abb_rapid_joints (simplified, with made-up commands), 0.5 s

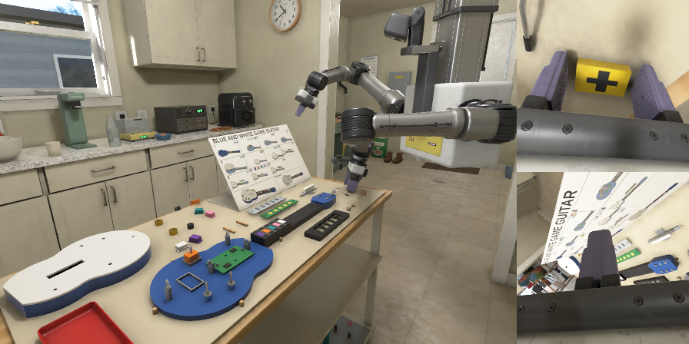R joints -15 121 25 121 96 -57 -43, 481 -366 332, 52 0 -85, -85 0 -52, 0. L joints 91 -10 -113 113 67 -74 -65, 302 -136 32, 25 -6 -97, -25 -97 -1, 68. Torso joints 331. Base. Camera 778 1001 436, -7 -96 -27, -100 8 -3
T_ROB_R: MoveAbsJ [-15.4,120.9,24.6,120.6,96.1,-57.0,-42.5], v10, fine, tool0;
T_ROB_R: g_MoveTo 0.0;
T_ROB_L: MoveAbsJ [91.1,-10.2,-113.0,113.0,67.0,-74.4,-65.3], v10, fine, tool0;
T_ROB_L: g_MoveTo 67.9;
Set_torso [331.3];
Set_base [0.0,0.0,0.0];

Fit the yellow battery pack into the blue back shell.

T_ROB_L: MoveAbsJ [91.0,-10.1,-113.0,113.4,66.5,-74.3,-65.0], v10, fine, tool0;
T_ROB_L: g_MoveTo 13.6;
